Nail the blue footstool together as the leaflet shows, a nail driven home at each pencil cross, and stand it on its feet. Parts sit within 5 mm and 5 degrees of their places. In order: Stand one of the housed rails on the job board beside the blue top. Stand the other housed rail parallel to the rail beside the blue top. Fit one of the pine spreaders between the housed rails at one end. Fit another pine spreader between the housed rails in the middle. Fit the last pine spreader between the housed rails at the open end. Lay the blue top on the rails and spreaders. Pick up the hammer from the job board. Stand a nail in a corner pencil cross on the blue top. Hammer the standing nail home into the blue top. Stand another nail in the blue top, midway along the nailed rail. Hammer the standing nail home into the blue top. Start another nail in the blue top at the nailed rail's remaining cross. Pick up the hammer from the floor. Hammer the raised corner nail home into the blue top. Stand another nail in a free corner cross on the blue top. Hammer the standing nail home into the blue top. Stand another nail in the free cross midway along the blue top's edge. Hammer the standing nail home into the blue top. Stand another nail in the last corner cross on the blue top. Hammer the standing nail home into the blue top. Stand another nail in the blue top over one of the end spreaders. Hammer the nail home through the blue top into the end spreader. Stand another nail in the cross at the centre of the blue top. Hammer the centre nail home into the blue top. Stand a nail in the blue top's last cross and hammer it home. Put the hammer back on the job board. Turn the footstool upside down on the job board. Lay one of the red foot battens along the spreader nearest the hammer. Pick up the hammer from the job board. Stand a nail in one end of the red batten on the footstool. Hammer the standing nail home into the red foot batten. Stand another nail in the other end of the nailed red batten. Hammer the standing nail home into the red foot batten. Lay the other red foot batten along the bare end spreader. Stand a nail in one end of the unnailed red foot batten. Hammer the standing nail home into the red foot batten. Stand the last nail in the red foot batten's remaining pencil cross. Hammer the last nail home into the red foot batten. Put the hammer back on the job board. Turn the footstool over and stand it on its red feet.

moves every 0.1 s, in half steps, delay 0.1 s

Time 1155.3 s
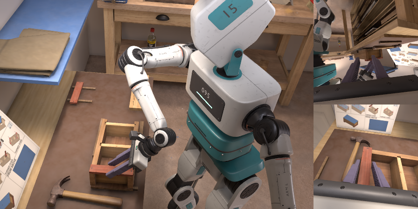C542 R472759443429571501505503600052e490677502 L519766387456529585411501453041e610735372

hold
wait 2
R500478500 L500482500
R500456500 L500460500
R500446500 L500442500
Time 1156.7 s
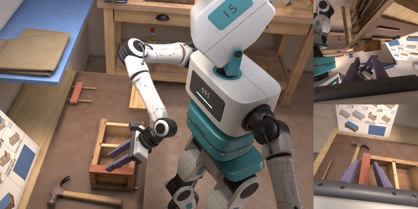C542 R472748443429571501505503600052e490671505 L519749387456529585411501453041e613729369

B500500487
B500500473
R499500503 L498500501 B500500459
B500500446
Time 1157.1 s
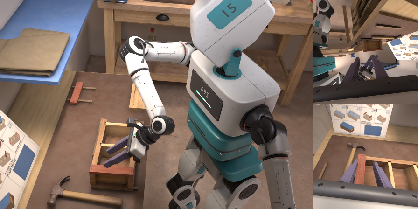C542 R468748452430571506512503599052e491671513 L511749393462529588408501460041e603729368

R499500503500502500500 L499500503 B500500437
R499500503 L499500503 B500500431
B500500428
B500500428
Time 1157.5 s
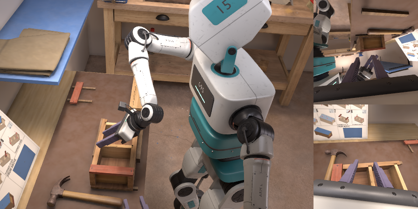C542 R461748478432571521533503594052e496671532 L491749411481529594402501480041e576729368

B500500431
B500500436
B500500445
B500500456
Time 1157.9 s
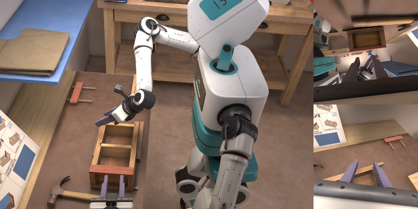C542 R459748504438571534550503586052e504671550 L476749432500529596400501499041e551729373

B500500469
R501500497 B500500484
R501500496 L501500496 B504500496
B517500501
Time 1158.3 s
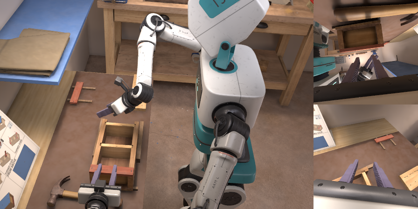C542 R460748511440571537556503583052e507671555 L472749439505529595400501505041e543729375

B533500501
B545500500
B549500499
R500500500500498500500 B545500500
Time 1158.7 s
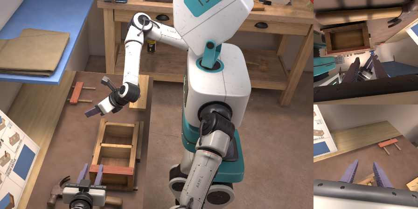C542 R442748512440571537555503583052e489671555 L454749440505529596400501505041e526729376

B534500500
B517500500
hold
hold
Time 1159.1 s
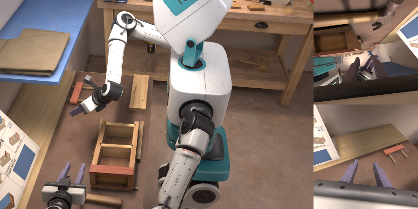C542 R432748512440571537555503584052e480671556 L444749440505529595400501505041e516729377

hold
hold
hold
hold
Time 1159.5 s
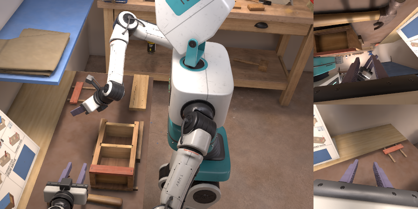C542 R433748512440571537555503584052e480671556 L445749440505529596400501505041e517729376

R502498525 L500502500495506506500
R502498552 L497508499491514511500
R504496578 L497510499488520514500
R507496594 L497514497485524517500
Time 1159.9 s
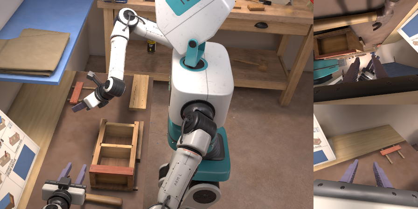C542 R434748522439571537555503584052e481669566 L445750440512535593401495514041e512729379

R505496601 L494514495483526520500
R506496599e527484590 L494514495483526520500
R506496584e527486573 L494514495483526520500
R505496561 L496516495481526521500
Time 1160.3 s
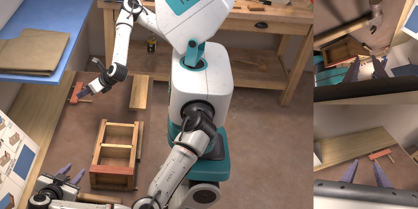C542 R435747543439571536554504584052e486666585 L444753439523548585408483535041e503727384

R502498533 L494516494481526521500
R499500511 L494514494483526520500
L494514494483526520500e478476509
L494514494484526522500e480472504
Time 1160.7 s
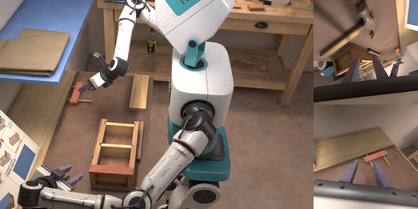C542 R435747547439571537555503584052e488666589 L443756437530563572420475555041e497724387

L491514492484526522500e482470504
L491516492483526520503e485474505
L491514492481526521500
L491514492481526521508
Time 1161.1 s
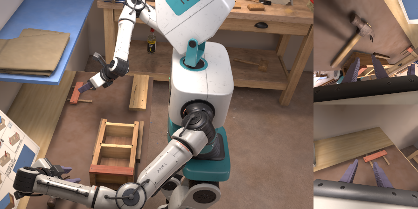C542 R435747547440571537555503584052e488666589 L441760436532576557437472573041e493718388

L491514492483526520500
L489512493483526520505e494478500
L489512493483526520500e495476497
L489512491484526522500
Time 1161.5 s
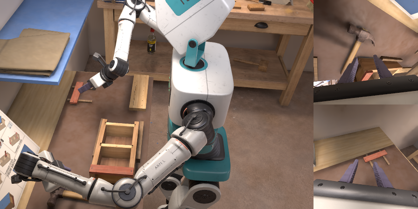C542 R435747547439571537555503584052e488666589 L439762434529587540457474587055e491714389

L489514493484526522500
L487512493483526520500
L487512493483526520500
L487512493483526520500
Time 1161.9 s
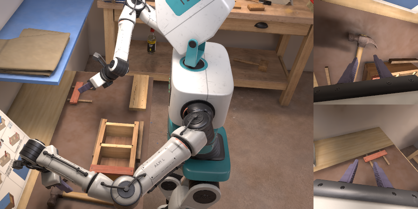C542 R435747547439571537555503584052e488666589 L436765433521595523480481596055e491713389

L487510492483526520500
L485510492484526522500
L485510492484524522500
L487510493485524519500
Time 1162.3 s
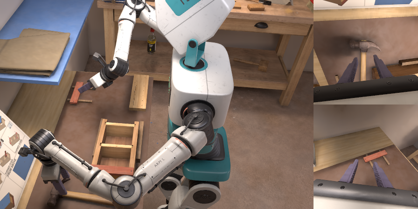C542 R435747547439571537555503584052e488666589 L433768431508599508501492600055e491713388

L490508495488520514500
L492506496491516511500
L495502497494508506500
hold
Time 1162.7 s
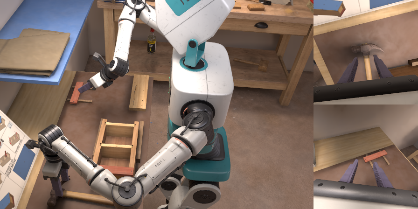C542 R435747547439571537555503584052e488666589 L431769430500600500513500599055e492713388

L501500502500500500500
hold
L500504500
L498520501500502500500
L497536503500502500497
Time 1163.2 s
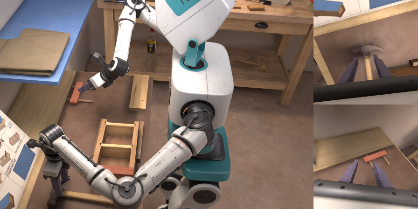C542 R435747547439571537555503584052e488666589 L431769430500600500513500599055e492714388

L497544505
L497544503
L499542503501502502500
L498536501
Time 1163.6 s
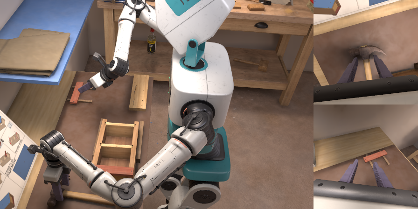C542 R435747547439571537555503584052e488666589 L431779431500600500514500599053e492717389

L500522500
hold
hold
hold
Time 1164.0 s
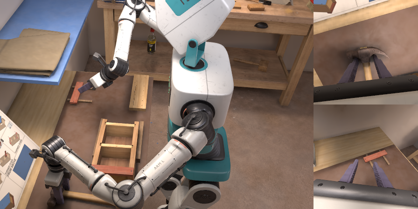C542 R435747547439571537555503584052e488666589 L430783431500600500515500599052e493718389

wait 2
L500500500502500499460
L500500500502500499460
L500500500500500500460
L500500500500500500460
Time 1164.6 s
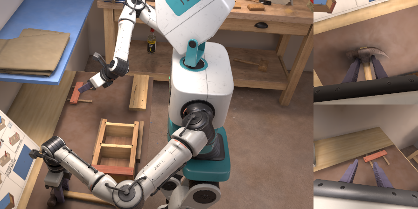C542 R435747547439571537555503584052e488666589 L430783431500600501515499599031e493718388

hold
hold
L500486500
L500460500
L496426501500498500500e491468499
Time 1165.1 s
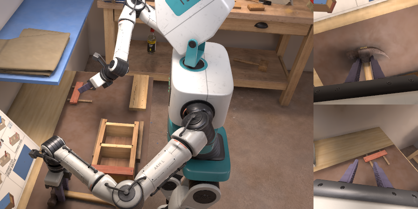C542 R435747547440571537555503584052e488666589 L431780431500600501515499599031e493717388

L498396501e487456500
L501394504504498499500
L506410513511498501500
L512434525521496500500
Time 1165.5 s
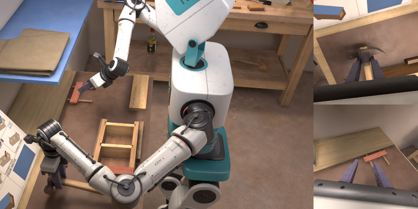C542 R435747547440571537555503584052e487666589 L431760432500600504513496599031e491710388

L518454536531496499500
L522468541535494499500
L522472543536494501500
L521470546538494501500
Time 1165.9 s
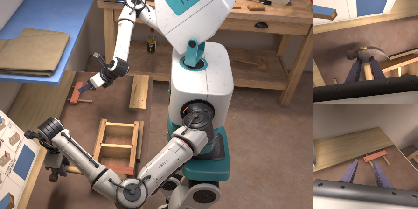C542 R435747547440571537555503584052e487666589 L435752441499596529509471595031e496711383

L521468546537494499500
L520468544537494499500
L520470544538494501500
L518470545538496501500
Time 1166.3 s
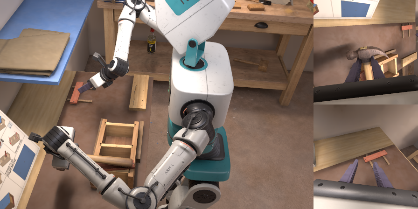C542 R435747547440571537555503584052e487666589 L439746451498584555505445584031e503713378

L517470547538496501500e532508481
L517472547537496499500e534508481
L519472546537496499500
L519470546538496501500
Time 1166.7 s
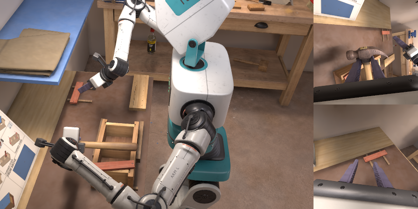C542 R435747547440571537555503584052e488666589 L443740461496565576503424565031e510716375

L516470545538494501500
L516470543538494501500
L518468543538496501500
L518468543538496501500
